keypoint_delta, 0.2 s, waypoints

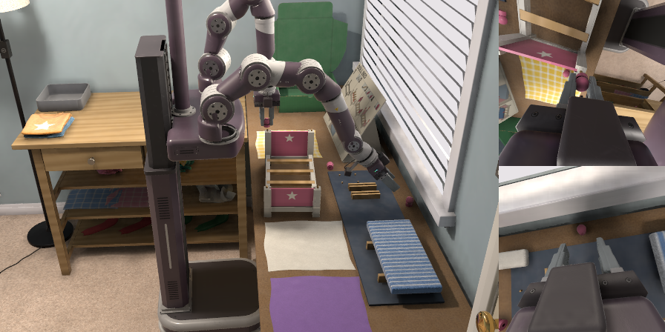R 468 1017 1625, 68 74 3, 4 0 -100, 55. L 48 928 1937, 0 100 0, -100 0 -8, 24. Base. Camera 1876, -1 50 86, 100 2 0

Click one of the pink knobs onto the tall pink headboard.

R500500500 L500502500510500500490500499
